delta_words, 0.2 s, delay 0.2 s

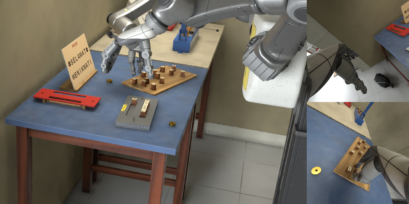R -5 742 2026, 1 100 -1, 60 0 80, 11, tips 15 31 134, 16 70 136, 7 47 80, -11 44 71. L -23 482 1317, 0 100 0, 98 0 -21, 104, tips 9 10 133, 25 -112 135, 6 -113 135, -11 -113 131. Base. Camera 815, 3 40 92, 100 -9 0

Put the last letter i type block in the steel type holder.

R left 3 down 2 away 16 ccw 3 close 1t501500500i500500500m500500500r500500500 L near 1 B500500500
